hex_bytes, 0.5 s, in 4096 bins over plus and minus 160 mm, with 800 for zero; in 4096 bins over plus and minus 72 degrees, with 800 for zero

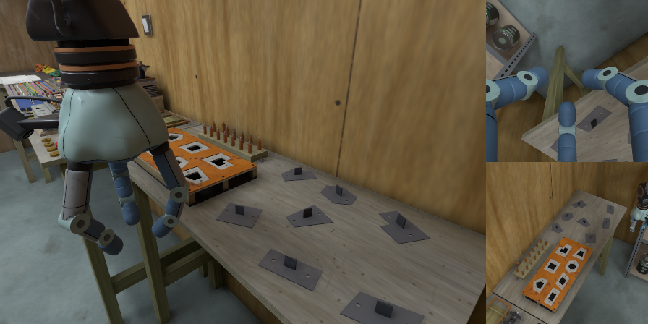R -118 186 246, 1 100 0, 49 0 87, 35, tips 0 -28 147, 21 12 147, -21 12 147. Base. Camera 289, -1 42 91, 100 2 0

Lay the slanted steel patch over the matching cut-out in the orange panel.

800800800800800800E628008068067FA7FC8018067FC801B147C3800
